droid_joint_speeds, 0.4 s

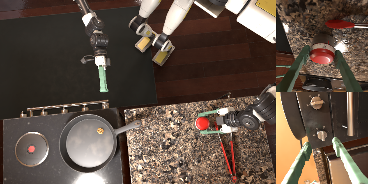R joints 68 19 -76 94 15 -21 -50, 645 102 874, 70 70 -17, -12 -13 -98, 54. L joints 136 94 -102 101 -69 18 55, 487 582 962, 34 -35 -87, 72 70 0, 60. Torso joints 404. Camera 720 394 2043, -14 -12 -98, -63 78 -1

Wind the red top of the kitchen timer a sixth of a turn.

[0.00, 0.00, 0.00, 0.00, 0.00, 0.00, 0.00, 0.56, -0.07, -0.22, 0.03, -0.37, -0.23, 0.30, -0.74, 0.59, 0.000]
